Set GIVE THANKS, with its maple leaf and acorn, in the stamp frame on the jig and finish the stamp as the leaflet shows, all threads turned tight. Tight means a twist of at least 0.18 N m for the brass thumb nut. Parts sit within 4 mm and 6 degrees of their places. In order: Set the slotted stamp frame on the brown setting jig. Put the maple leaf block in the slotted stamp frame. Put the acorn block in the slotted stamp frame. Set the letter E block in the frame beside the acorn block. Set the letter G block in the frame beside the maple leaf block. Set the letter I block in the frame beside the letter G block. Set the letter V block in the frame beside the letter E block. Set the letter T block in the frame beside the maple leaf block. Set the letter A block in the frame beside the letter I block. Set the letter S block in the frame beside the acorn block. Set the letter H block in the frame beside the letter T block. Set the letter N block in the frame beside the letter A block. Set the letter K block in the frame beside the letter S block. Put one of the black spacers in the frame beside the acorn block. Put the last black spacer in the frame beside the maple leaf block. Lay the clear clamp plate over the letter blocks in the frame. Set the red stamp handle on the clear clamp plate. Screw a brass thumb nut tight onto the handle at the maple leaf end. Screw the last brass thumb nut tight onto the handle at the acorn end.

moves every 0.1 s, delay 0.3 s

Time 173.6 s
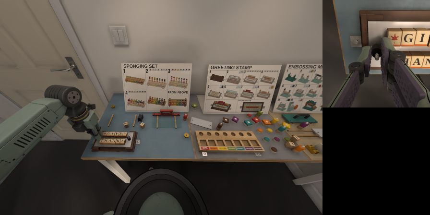C546 R421620317500600500600500499014e414564227 E500546

hold
R500486500
R502473501501501500540
R511473503500505500540
R523482506500511500540
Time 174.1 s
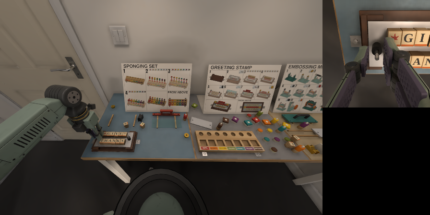C546 R421620317500600499600500499021e414564228 E500546

R540491511500518500540
R551497514500523500534
R559499516499526500500
R560499516499527499500
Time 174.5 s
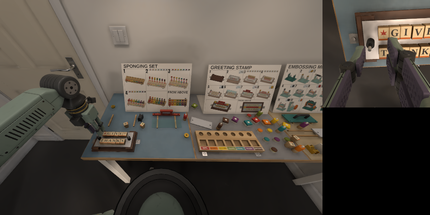C546 R426610319500600500600500491035e414560230 E500546

R563499517500528499500
R562499517500527499500
R561499517500527499500
R561499517500527499500
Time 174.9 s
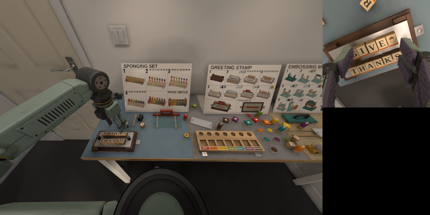C546 R449609325499600499590500456069e413558244 E500546

R563499517501528499500
R562500517501528499500
R563499517500528499500
R562499517500527499500
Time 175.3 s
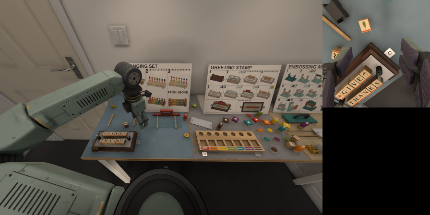C546 R476609332499600499565500424069e415556266 E500546

R558499516500526499500
R553499514501524500500
R541499511501519500500
R530500508500513499500
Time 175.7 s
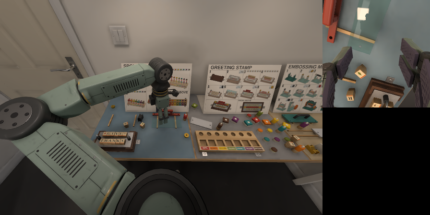C546 R502608340500600499529500404069e426555292 E500546

R515500505500507499500
hold
hold
hold
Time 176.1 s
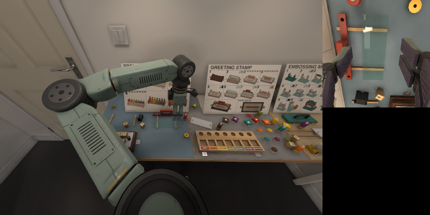C546 R520608345499600500501500400069e438554308 E500546

R491511501
R481523501
R473533501
R472535501
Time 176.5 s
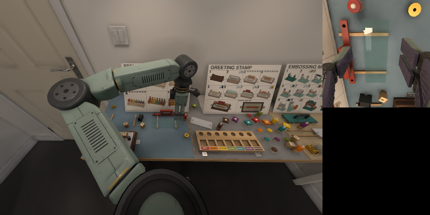C546 R521608345500600500499500400069e439555309 E500546

R477532500
R486525500
R493520500
R498516500
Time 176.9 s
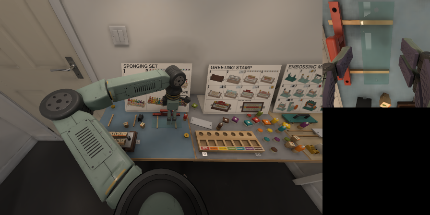C546 R511620345500600500499500400069e432562303 E500546

R499510500
R500504500
hold
hold
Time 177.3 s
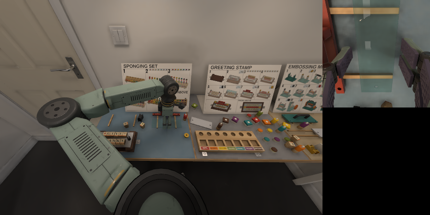C546 R507630345500600500499500400069e429566301 E500546

R500499500500500500477
hold
R500500500
hold
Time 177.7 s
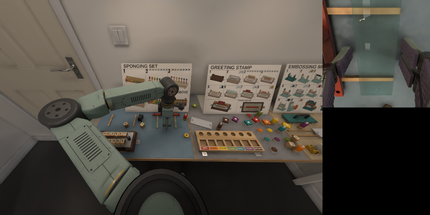C546 R507631345500600500499500400069e429567301 E500546

hold
hold
hold
hold
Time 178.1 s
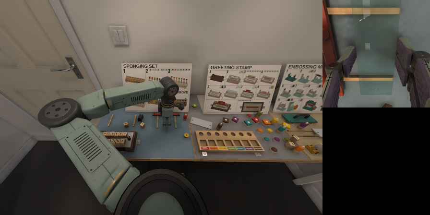C546 R507631345500600500499500400057e429567301 E500546

R500498500
R500486500
R499472500
R493458497
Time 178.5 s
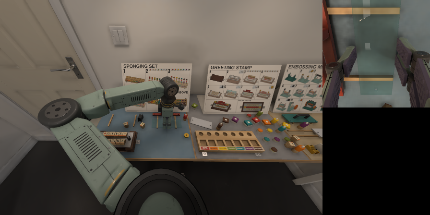C546 R507631345500600500499500400057e429567301 E500546

R484452493
R467463486e481493468
R451481480e472505454
R442495477e470510444
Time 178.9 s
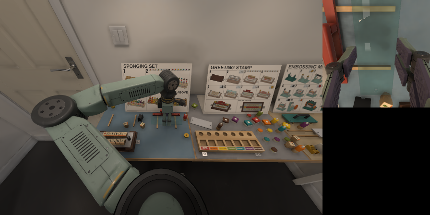C546 R506620345500600500499500400057e429562299 E500546

R441499476
R440500475e478507436
R441501475e486495434
R442501476e491499438
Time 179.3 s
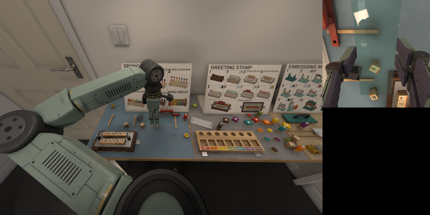C546 R489609337500600500499500400057e419561281 E500546

R440500475e495504440
R443500476e501496443
R448501479e504494451
R463506485
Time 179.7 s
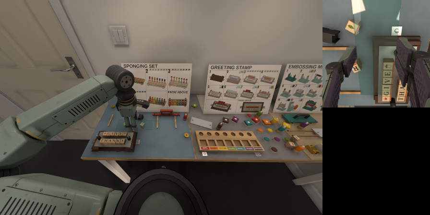C546 R464610327500600500499500400057e412562254 E500546

R476511490
R489508496
R497503499
hold
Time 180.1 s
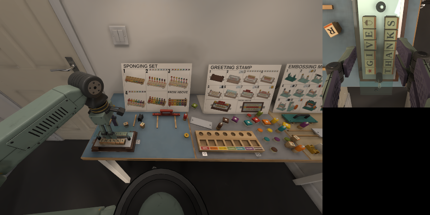C546 R443611318501600500499500400057e413563234 E500546

hold
hold
R500502500
R500504500
R500505500500501500500
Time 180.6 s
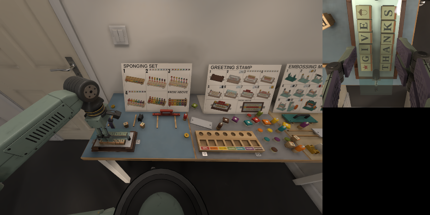C546 R440613317500600500499500400057e413564232 E500546

R500505500
R500505500
R500505500
R500505500
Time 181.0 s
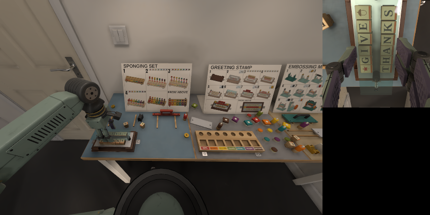C546 R440614317500600500498500400057e413565232 E500546

R500505500
R500505500
R500504500
R500504500
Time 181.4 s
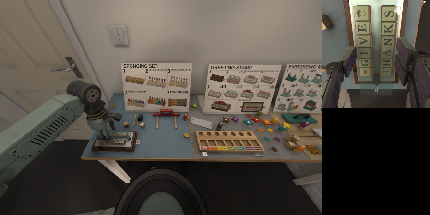C546 R440617317500600500498500400057e412566232 E500546

R500505500
R501506500
R501505499
hold
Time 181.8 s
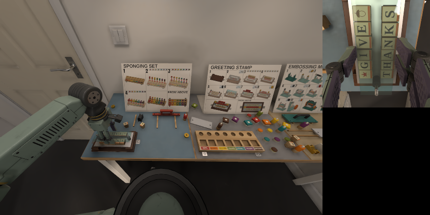C546 R440619317500600500498500400057e412567232 E500546

hold
hold
R500500500500500500510
hold
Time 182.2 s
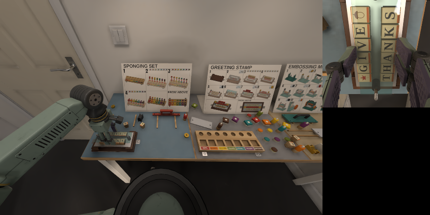C546 R440620317500600500498500400057e412568231 E500546

hold
hold
R500493500
R500480501
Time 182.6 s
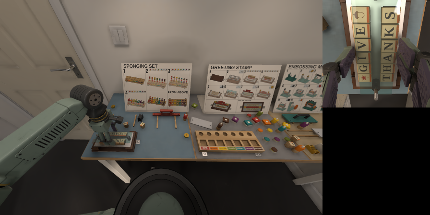C546 R440620317500600500498500400067e412568231 E500546

R506473504500500500463
R519476511
R533484519
R546492526
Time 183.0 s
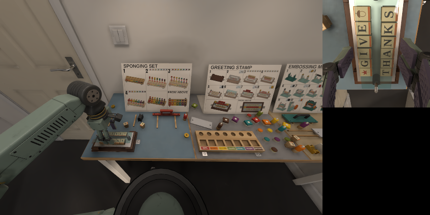C546 R440615317500600500498500400067e412566232 E500546

R553496530
R555498530
R555498531
R554499530
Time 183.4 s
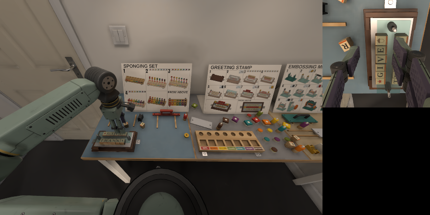C546 R456609326500600500498500400044e412560244 E500546

R555498530501499499500
R554498530
R555498531
R554498531
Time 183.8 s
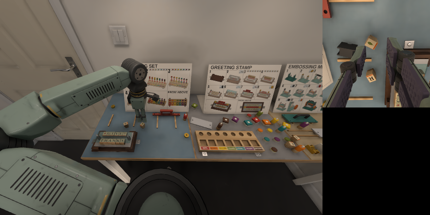C546 R476608337499600499498499400030e417553270 E500546

R553498530
R551498528e535508549
R545499525e532514543
R534500520
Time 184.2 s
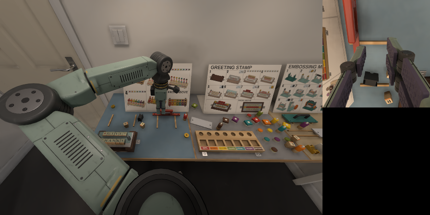C546 R502607352500600500499500400030e429549294 E500546

R521500512
R509499505
R501500502
hold
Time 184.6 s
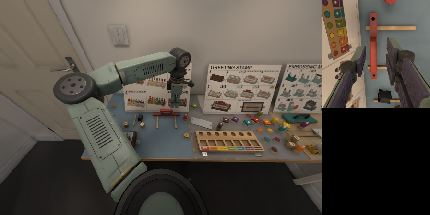C546 R519607361500600500499500400030e443552311 E500546

R499500500500500500500
R494504500
R484511500
R475517501
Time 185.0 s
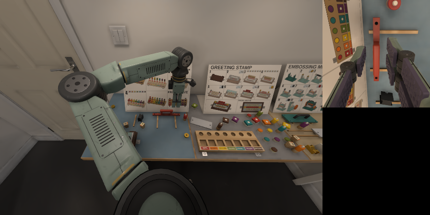C546 R520607362500600500499500400030e445552313 E500546

R472519501
R477519500
R487518500
R495516501
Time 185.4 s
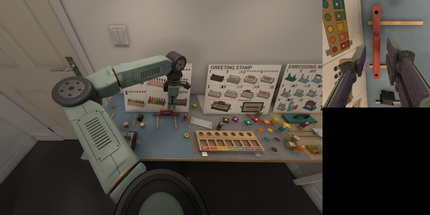C546 R513612362500600500499500400030e441554310 E500546

R498517500
R500513500
R500506500
hold
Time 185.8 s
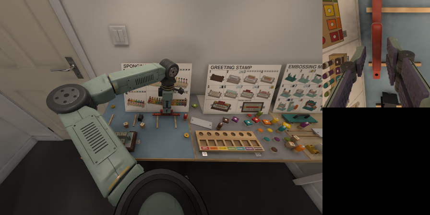C546 R508619362500600500499500400030e436558307 E500546

hold
R500500500500500500477
hold
hold
hold
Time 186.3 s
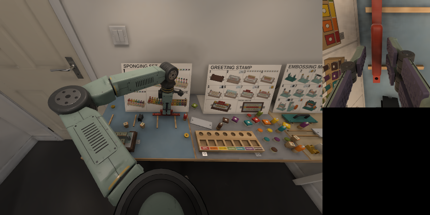C546 R508622362500600500499500400030e436560307 E500546

hold
hold
hold
hold
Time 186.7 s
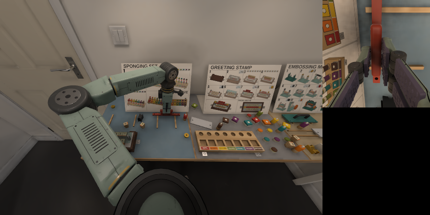C546 R508622362500600500499500400014e436560307 E500546

R500493500
R500480500
R497466498
R493454495
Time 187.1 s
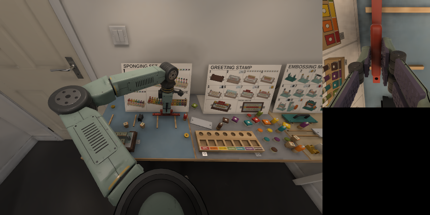C546 R508622362500600500499500400014e436560307 E500546

R482458488
R466472478
R454488470
R449496466
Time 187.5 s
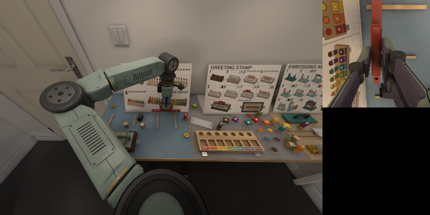C546 R506609361500600501499501400014e436554305 E500546

R449500466
R449501466
R449501466
R449501466
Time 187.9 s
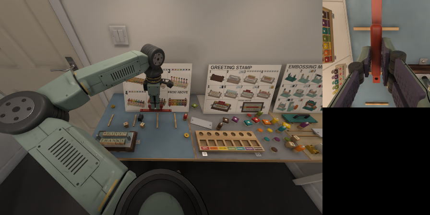C546 R489601350500600501499501400014e424552288 E500546

R449501466e488503440
R448501466e494497438
R450500466e497502442
R455500469499501500500e502499448
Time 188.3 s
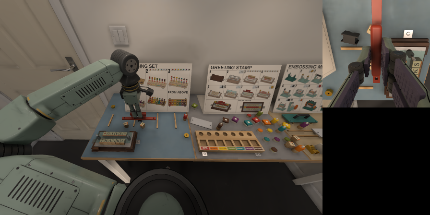C546 R468601336500600501499501400014e415557264 E500546

R463503475e506492457
R475508484e504497472
R486509492
R494506497
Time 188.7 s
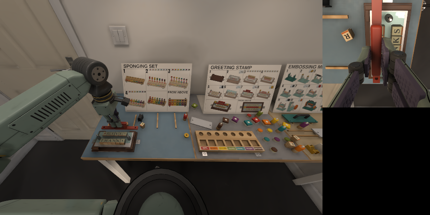C546 R450601323501600501499501400014e413557239 E500546

R499501499
hold
hold
R500501500
